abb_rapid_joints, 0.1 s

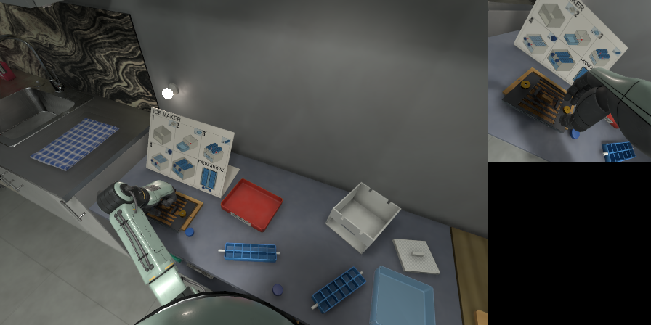R joints -22 21 95 -33 -97 56, 650 118 132, 0 1 -100, 72 -69 0, 34, tips 19 29 149, 30 82 150, 8 83 150, -13 48 80. Torso joints 721. Base. Head -18 47. Camera 106 -24 881, 65 -21 -73, -31 -95 0
MoveAbsJ [-21.9,20.7,94.9,-33.4,-96.8,56.2], vmax, fine, tool0;
g_MoveTo 34.0;
Set_thumb [18.9,29.4,148.9];
Set_index [30.5,82.5,149.6];
Set_middle [8.1,82.6,149.6];
Set_ring [-13.4,48.5,79.8];
Set_torso [720.8];
Set_base [0.0,0.0,0.0];
Set_head [-18.0,47.1];

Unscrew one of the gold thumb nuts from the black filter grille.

MoveAbsJ [-22.2,21.0,94.3,-34.0,-97.1,56.6], vmax, fine, tool0;
g_MoveTo 34.5;
Set_thumb [19.1,29.1,148.9];
Set_index [30.5,82.7,149.6];
Set_middle [8.1,82.8,149.6];
Set_ring [-13.5,48.6,80.1];
Set_base [0.1,0.0,0.0];
Set_head [-17.9,47.1];
